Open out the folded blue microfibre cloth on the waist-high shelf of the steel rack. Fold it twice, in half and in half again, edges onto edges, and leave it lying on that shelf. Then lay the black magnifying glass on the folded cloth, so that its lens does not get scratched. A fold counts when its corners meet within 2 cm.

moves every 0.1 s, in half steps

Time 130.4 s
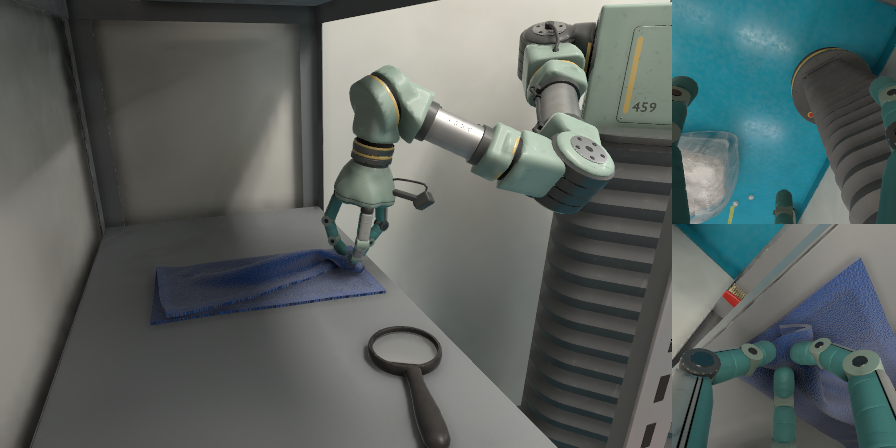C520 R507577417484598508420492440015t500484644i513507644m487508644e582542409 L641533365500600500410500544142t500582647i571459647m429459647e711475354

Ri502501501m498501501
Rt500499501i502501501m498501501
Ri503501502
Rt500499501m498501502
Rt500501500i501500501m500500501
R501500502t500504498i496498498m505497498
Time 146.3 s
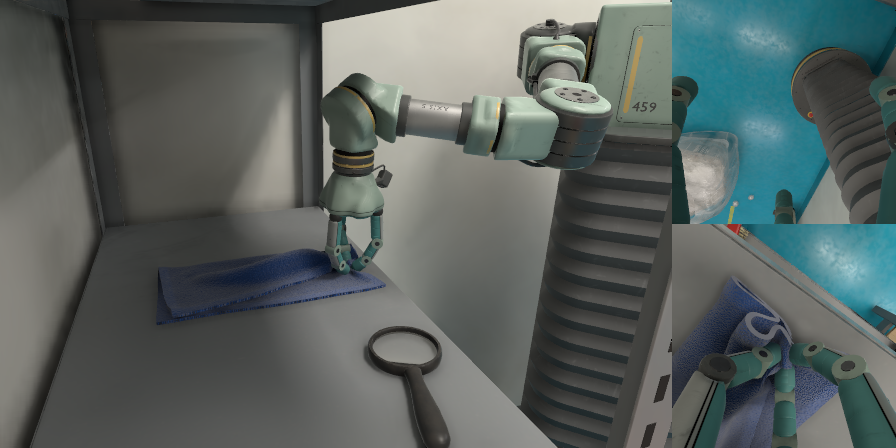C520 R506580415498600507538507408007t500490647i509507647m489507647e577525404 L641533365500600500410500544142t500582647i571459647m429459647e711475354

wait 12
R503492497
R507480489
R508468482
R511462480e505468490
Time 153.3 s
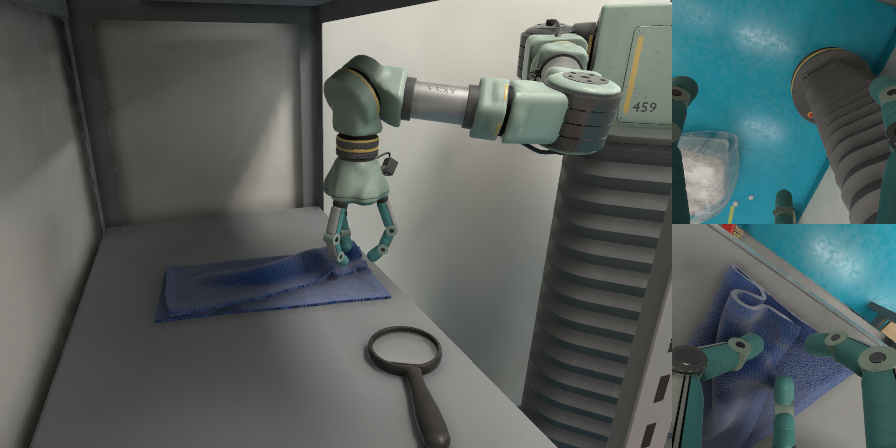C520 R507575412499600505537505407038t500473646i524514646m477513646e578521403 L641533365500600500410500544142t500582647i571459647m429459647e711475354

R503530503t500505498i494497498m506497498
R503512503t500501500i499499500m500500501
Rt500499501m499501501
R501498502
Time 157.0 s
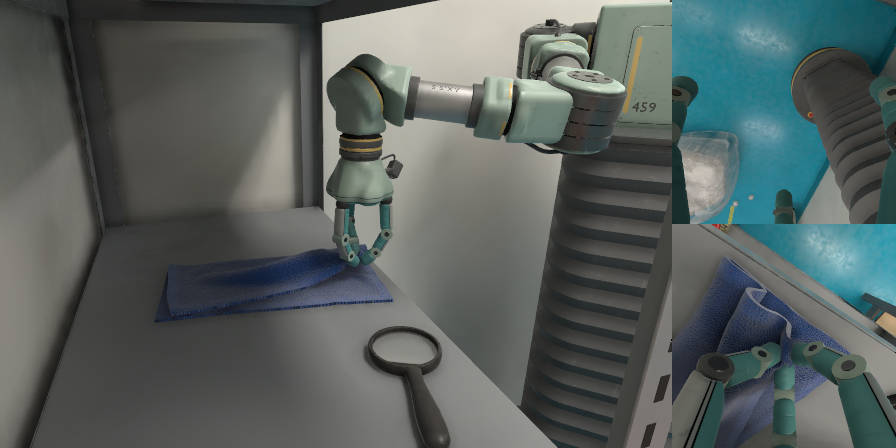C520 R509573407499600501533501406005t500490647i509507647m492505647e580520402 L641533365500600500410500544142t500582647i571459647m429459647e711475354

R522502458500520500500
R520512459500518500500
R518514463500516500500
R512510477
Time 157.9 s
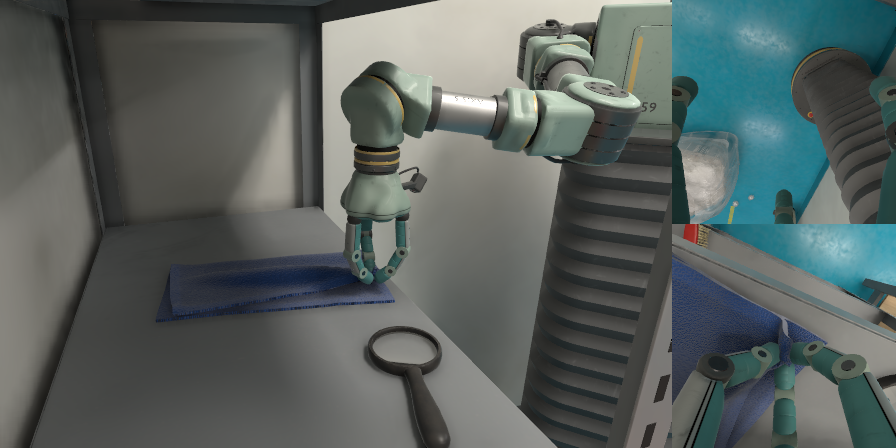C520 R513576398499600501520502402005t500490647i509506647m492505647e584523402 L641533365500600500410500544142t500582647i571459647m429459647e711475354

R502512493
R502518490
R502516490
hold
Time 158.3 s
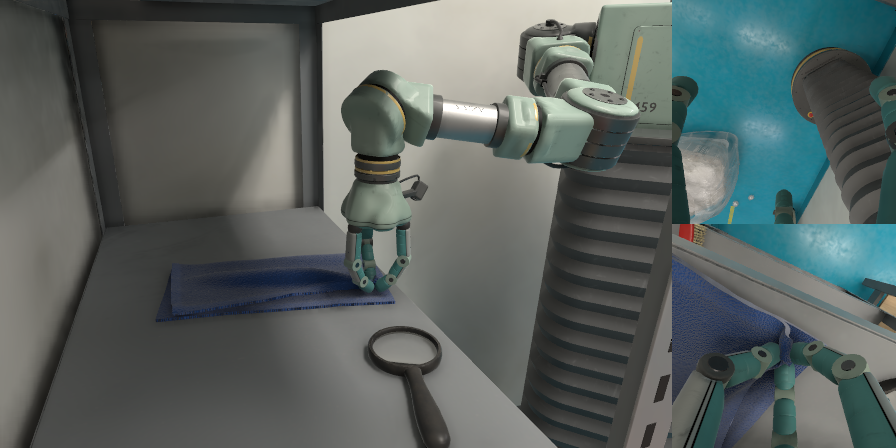C520 R514579396499600502520502402005t500490647i509506647m492505647e584525403 L641533365500600500410500544142t500582647i571459647m429459647e711475354

R502504499
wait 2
Rt500508496i491494494m509494494
Rt500496499i502500498m498501498
Rt500482500i515507500m484508500
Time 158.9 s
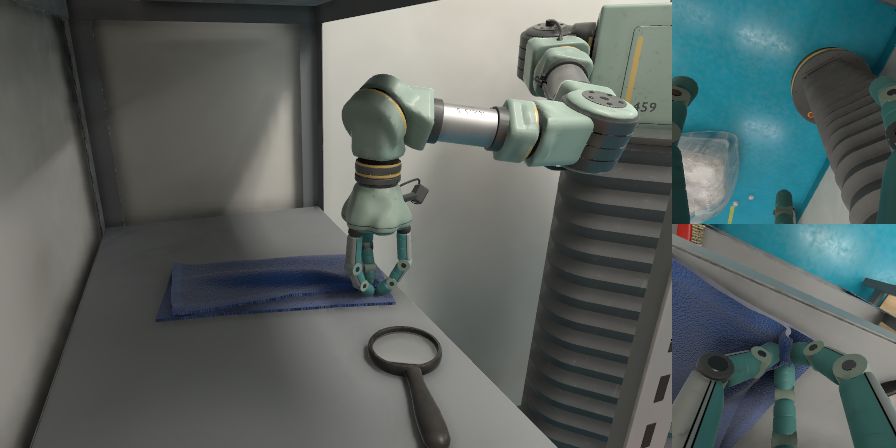C520 R514579396499600501520502402006t500489646i510507647m491506647e584526403 L641533365500600500410500544142t500582647i571459647m429459647e711475354

Rt500481500i519510500m480511500
Rt500479500i517509500m482510500
Rt500485500i509505500m491505500
Rt500489500i503502500
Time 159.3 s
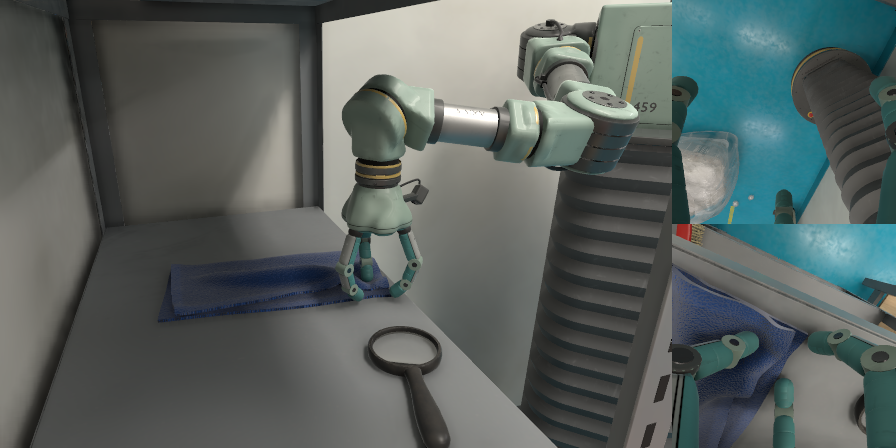C520 R514579396499600501520502402050t500466646i528516646m472516646e584526403 L641533365500600500410500544142t500582647i571459647m429459647e711475354

hold
Rt500498500
R500498500t500501500
R500498497t500502500
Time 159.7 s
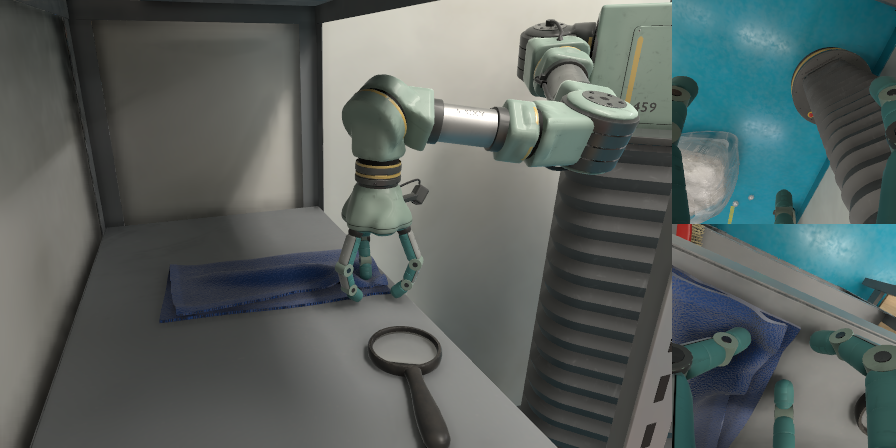C520 R514579395499600501520502402053t500461646i528516646m472516646e584526403 L641533365500600500410500544142t500582647i571459647m429459647e711475354

R500498497t500503500
R502498496t500504500
R502496496
R502496493t500503501
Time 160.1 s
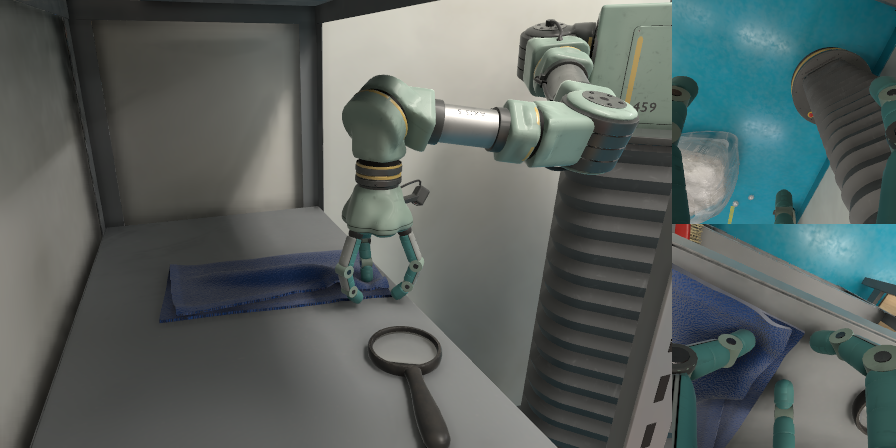C520 R514579394499600502520502402051t500465646i528516646m472516646e584526403 L641533365500600500410500544142t500582647i571459647m429459647e711475354

R502496493t500503501
R502498493
R502498493t500502500
R502498493
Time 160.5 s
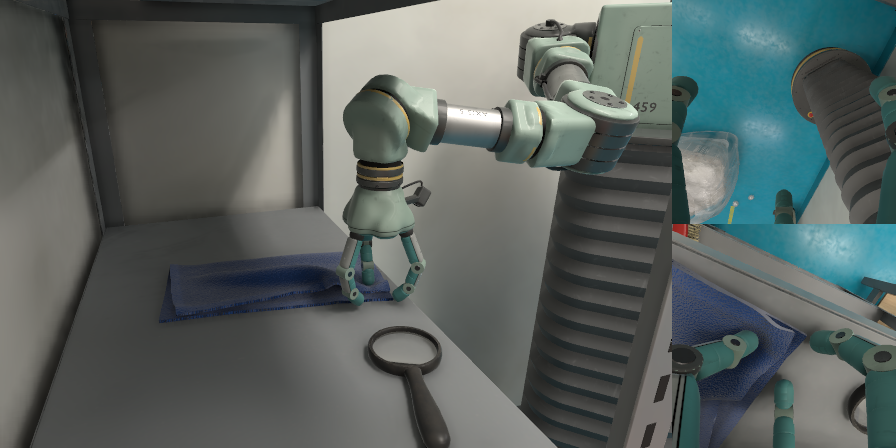C520 R514579393499600502520502402049t500467647i528516646m472516646e584526403 L641533365500600500410500544142t500582647i571459647m429459647e711475354

R503498495
R502498496
R502498496
R502482499
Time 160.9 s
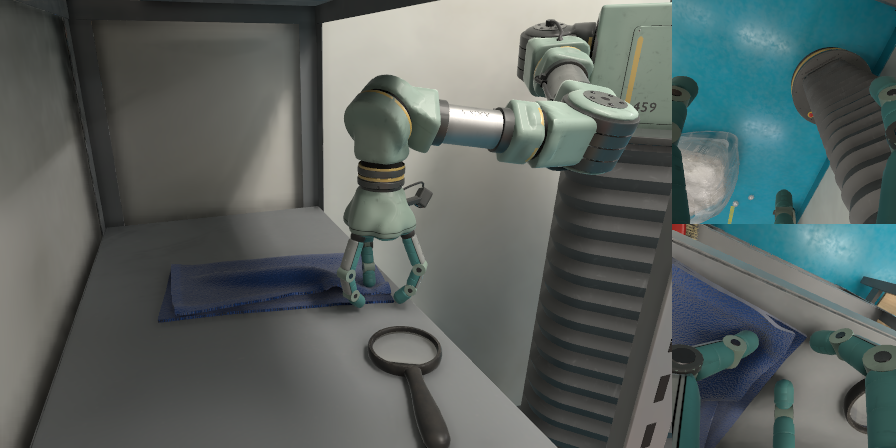C520 R514579391499600502520502402049t500467647i528516646m472516646e584526403 L641533365500600500410500544142t500582647i571459647m429459647e711475354

R501452502
R502436511498508501500t500500499
R503444529497522503500e506468492
R505466546497536505500t500499500e513484494
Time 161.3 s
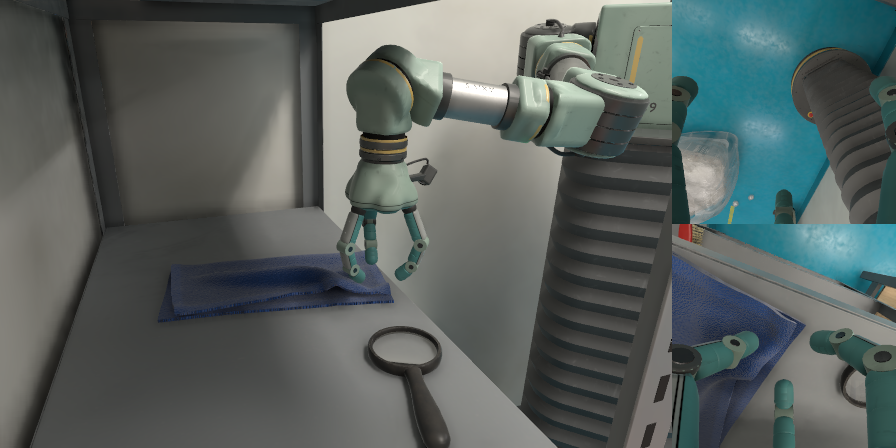C520 R515570394498600500513501401049t500468646i528516646m472516646e585521401 L641533365500600500410500544142t500582647i571459647m429459647e711475354

R506484556495542507500e514506498
R507494557495544507500e511516501
R507498557497544505500
R506496553497544505500
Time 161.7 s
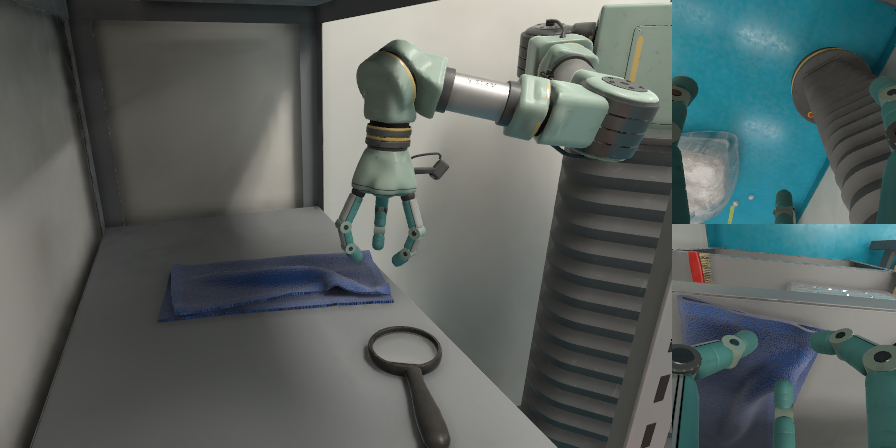C520 R516569403494600499485498401050t500467647i528516646m472516646e588522401 L641533365500600500410500544142t500582647i571459647m429459647e711475354

R506498550497540505500
R504498539497530503500
R504498523498516501500
hold
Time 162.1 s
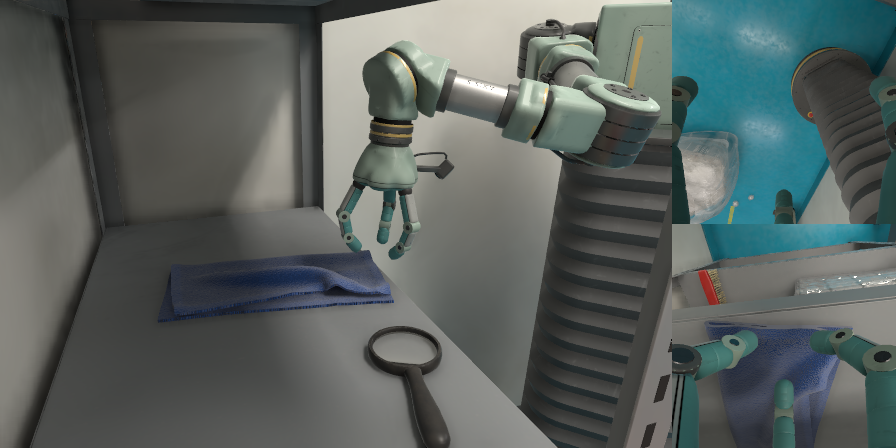C520 R516569409492600498469496405050t500467647i528516646m472516646e589524401 L641533365500600500410500544142t500582647i571459647m429459647e711475354

hold
hold
R475496492499502511500m499501500
R446496483500504521500
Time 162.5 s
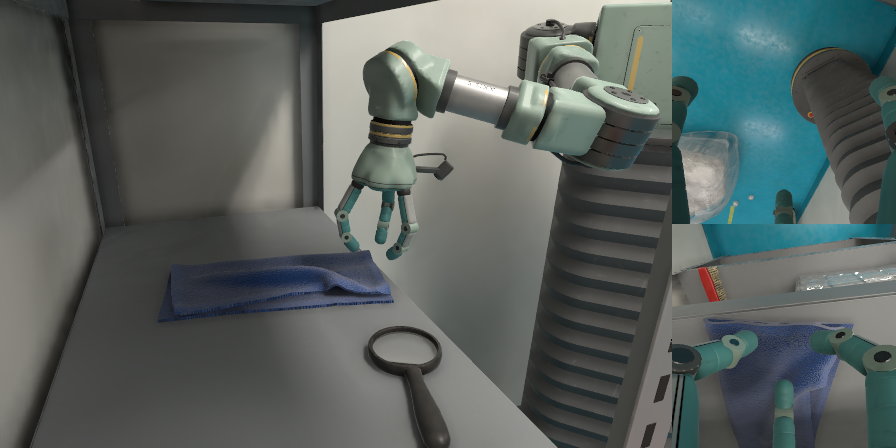C520 R514569408488599498468495405050t500467647i528516646m471517646e589525401 L641533365500600500410500544142t500582647i571459647m429459647e711475354

R418496472499508533500
R405496469500508537500
R399498465498508541500
R396496465498508541500
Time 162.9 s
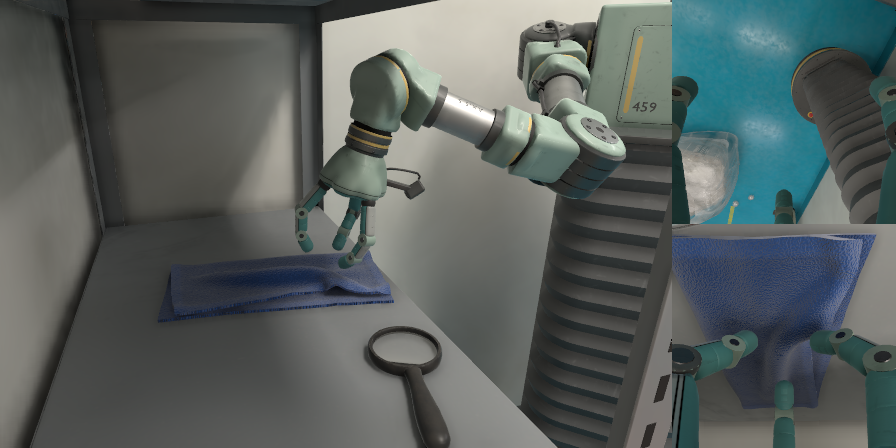C520 R496569402467594500465488407050t500467647i528516646m471517646e583535406 L641533365500600500410500544142t500582647i571459647m429459647e711475354

R398496464498510541500e455552536
R398496464500510543500e452542536
R398498464498508544500e449536536
R396496465498508544500
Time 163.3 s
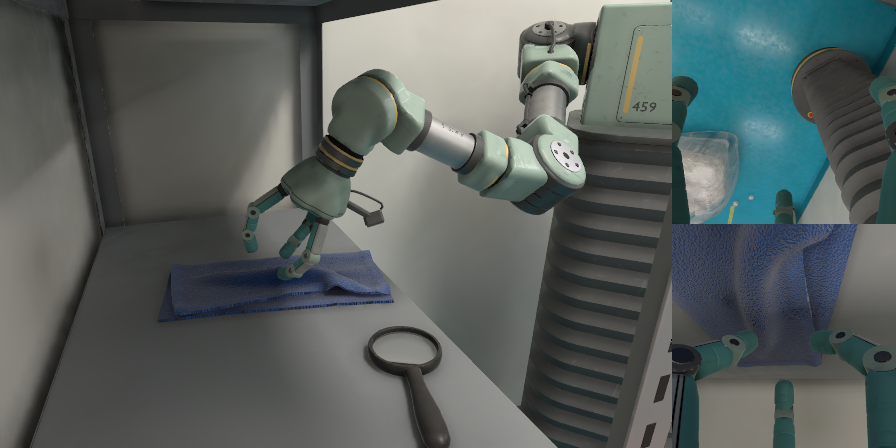C520 R477568395444583503464479409050t500467647i528516646m471517646e575543412 L641533365500600500410500544142t500582647i571459647m429459647e711475354

R396496465497508542500
R395496464497508542500
R395498464498508544500
R398496464500508543500
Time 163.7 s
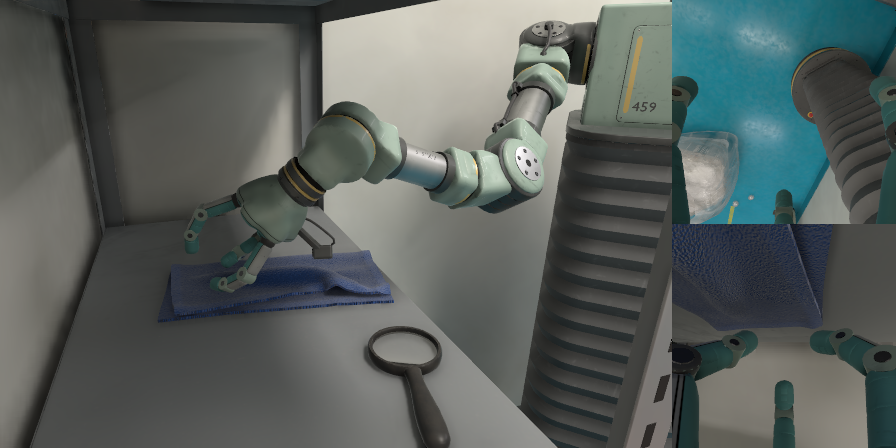C520 R458568389425566506466470411050t500467647i528516646m471517646e563545418 L641533365500600500410500544142t500582647i571459647m429459647e711475354

R409496468499508538500
R423494474498506531500
R453496485497502521500
R479494497
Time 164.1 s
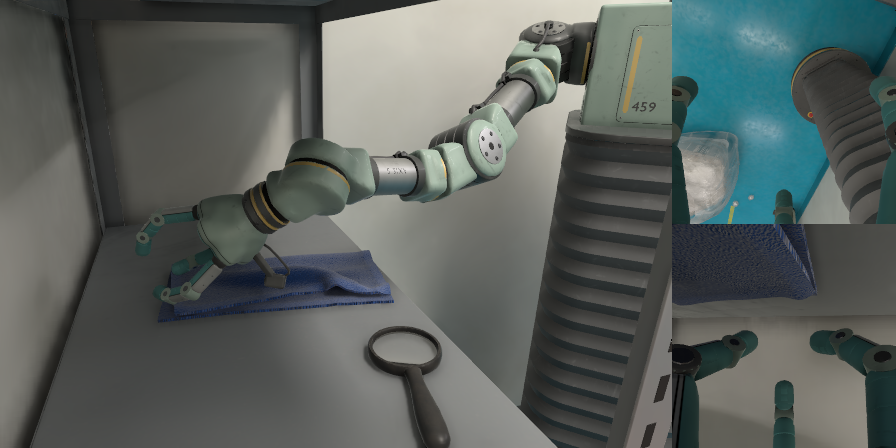C520 R445568384415552509468464413050t500467647i528516646m471517646e550538423 L641533365500600500410500544142t500582647i571459647m429459647e711475354

hold
hold
hold
hold
hold
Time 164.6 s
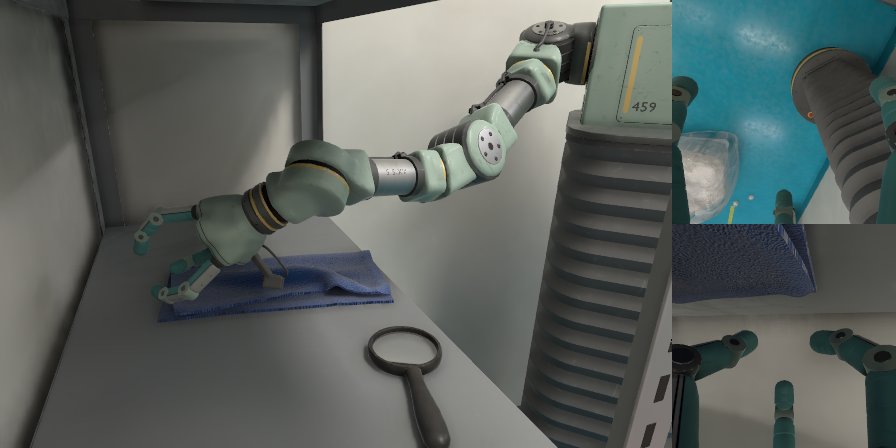C520 R444568384415552508469463413050t500467647i528516646m471517646e550538423 L641533365500600500410500544142t500582647i571459647m429459647e711475354

R505494503
R507494505
hold
hold
hold
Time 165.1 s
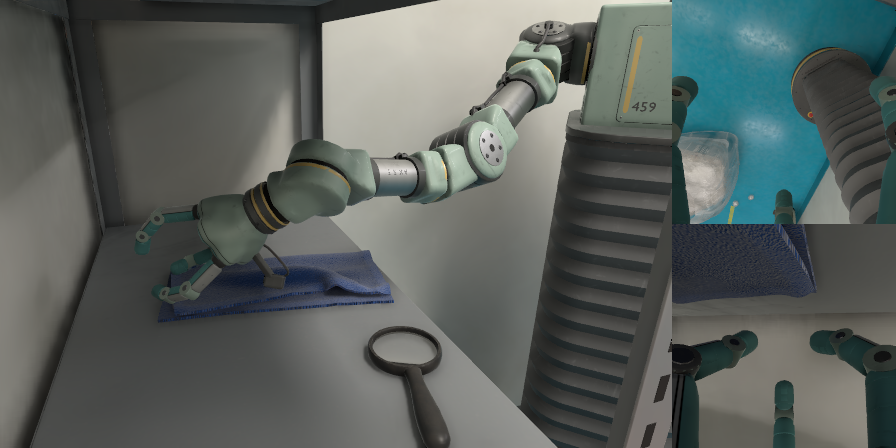C520 R445567384415552508469463412050t500467647i528516646m471517646e551539423 L641533365500600500410500544142t500582647i571459647m429459647e711475354

R504498505499492490500
R502502506502484480500
R501504507499476472500
R501506507501472467500
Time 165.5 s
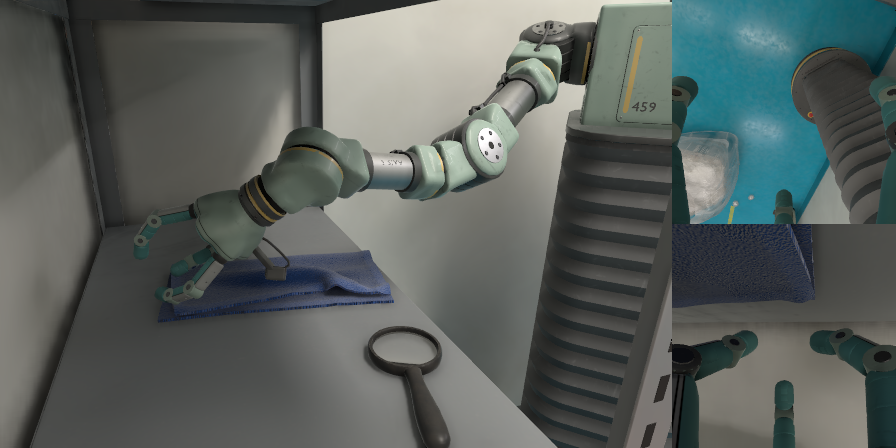C520 R445569384420560502472466410050t500467647i528516646m471517646e550538423 L641533365500600500410500544142t500582647i571459647m429459647e711475354

R501506507501470467500
R501508507501470467500
R501514504502476475500
R501522504500484482500
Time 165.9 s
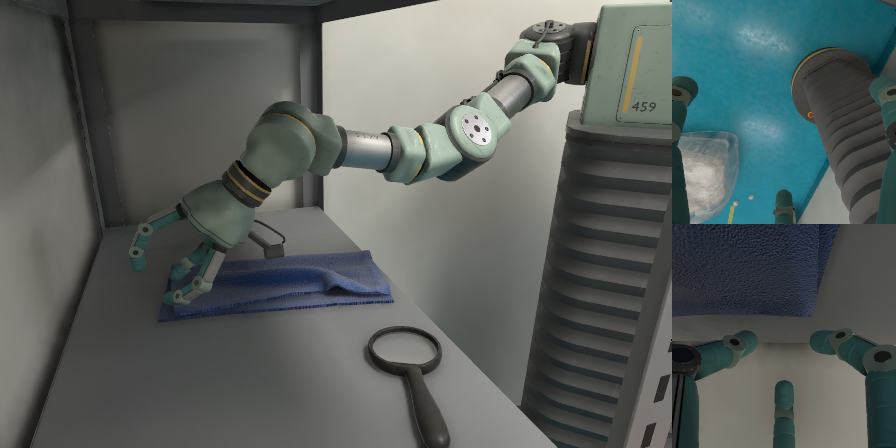C520 R445571384434574489483471406050t500467647i528516646m471517646e546533425 L641533365500600500410500544142t500582647i571459647m429459647e711475354

R504528505
R504530505
R505522503
R505508503500500500500
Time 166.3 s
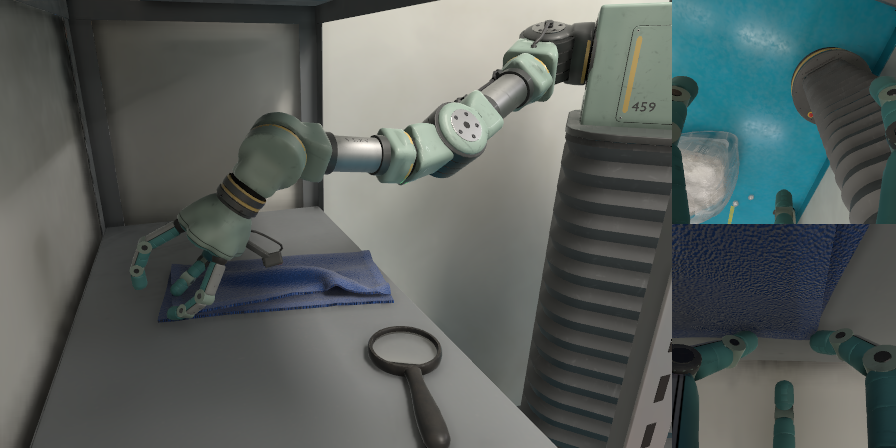C520 R445577384437577487485472405050t500467647i528516646m471517646e544533426 L641533365500600500410500544142t500582647i571459647m429459647e711475354

hold
Ri501500500
Rt500499500
Rt500504500i497498500m503498500
Rt500505500i496498500m504497500
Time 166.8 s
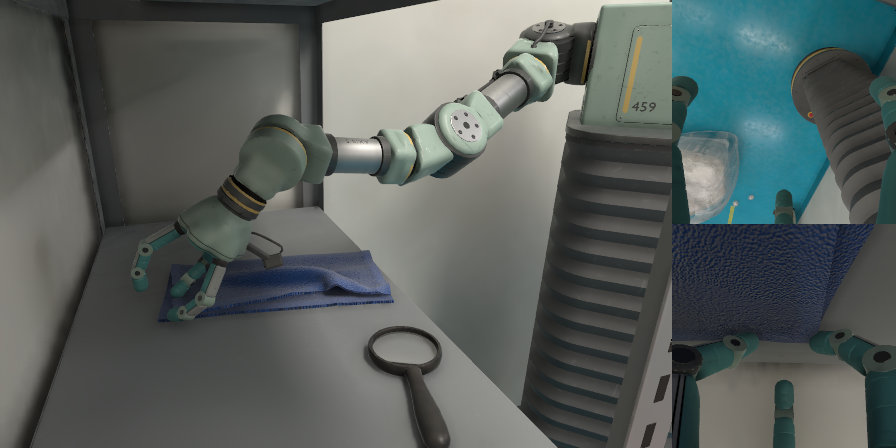C520 R445577384437577487485472405047t500469647i527516646m472516646e544533427 L641533365500600500410500544142t500582647i571459647m429459647e711475354

R505496503t500505500i496498500
R507498505t500505500i496498500m504498500
Rt500505500i496498500m504498500
R507498505t500505500i496497500m504498500
